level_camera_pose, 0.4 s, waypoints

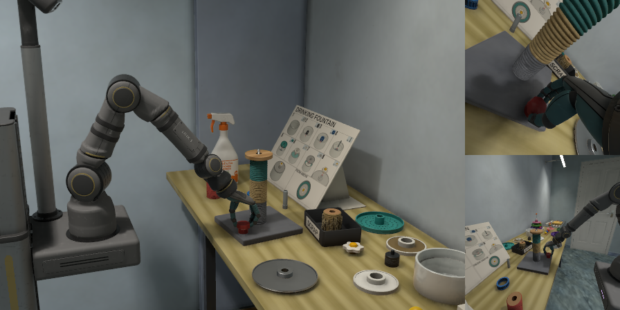R 33 671 1553, 0 100 0, 98 0 18, 31, tips 13 16 104, 18 60 105, 3 60 105. Base. Camera 722, 0 28 96, 100 0 0
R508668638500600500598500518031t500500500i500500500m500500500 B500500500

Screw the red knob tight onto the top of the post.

R509633637500600499591500541017t502520495i499486496m501494498
